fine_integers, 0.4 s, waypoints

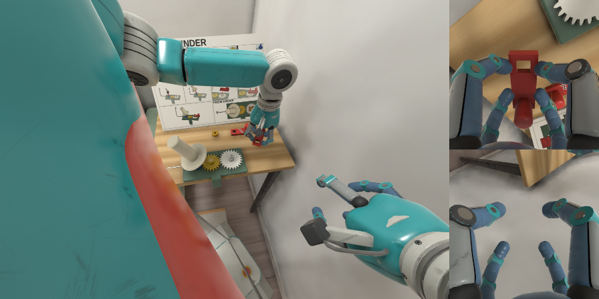R 316 11 954, 46 46 -76, 88 -12 46, 56, tips 0 -35 123, 34 0 123, 0 34 123, -34 0 123. L 405 255 830, 0 0 -100, -97 23 0, 35, tips 0 23 121, 25 0 122, 0 -25 122, -25 0 122. Base. Head 54 54. Camera 119 59 1206, 35 47 -81, 81 -59 0
31563,1064,95431,-20817,-20836,-10861,5571,0,-3474,12307,3436,0,12332,0,3436,12331,-3437,0,12331,40488,25481,82977,19477,-24593,14,3491,0,2313,12110,2547,0,12186,0,-2518,12196,-2465,0,12182,0,0,0,9371,9421

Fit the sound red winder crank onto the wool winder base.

31552,1059,95435,-20821,-20838,-10862,5613,0,-3454,12311,3470,0,12338,0,3470,12338,-3470,0,12338,34913,25363,83930,10893,-29392,61,2024,0,-920,9774,-1954,0,8246,0,2002,8255,2019,0,8295,6,2,1,9366,9421
